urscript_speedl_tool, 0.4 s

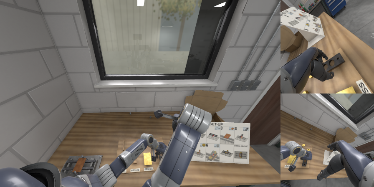R 174 404 307, 0 100 0, 31 0 95, 96, tips 15 -12 123, 21 106 124, 4 106 125, -13 107 122, -28 104 102. L 163 771 368, 2 100 0, -100 2 -7, 33, tips 15 -14 125, 15 -80 126, 6 -44 75, -10 -40 66, -21 -40 59. Base. Camera 802, 0 51 86, 100 0 0

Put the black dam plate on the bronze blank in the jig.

speedl(in_tool([0.000, 0.000, 0.000, 0.00, 0.00, 0.00]), a=5) # right
rq_move(0) # right
set_thumb([0.000, 0.000, 0.000]) # right
set_index([0.000, 0.000, 0.000]) # right
set_middle([0.000, 0.000, 0.000]) # right
set_ring([0.000, 0.000, 0.000]) # right
set_little([0.000, 0.000, 0.000]) # right
speedl(in_tool([0.000, 0.000, 0.000, 0.00, 0.00, 0.00]), a=5) # left
rq_move(195) # left
set_thumb([0.000, -0.020, 0.000]) # left
set_index([0.000, 0.013, 0.000]) # left
set_middle([0.000, 0.000, 0.000]) # left
set_ring([0.000, 0.000, 0.000]) # left
set_little([0.000, 0.000, 0.000]) # left
set_base([0.000, 0.000, 0.000])
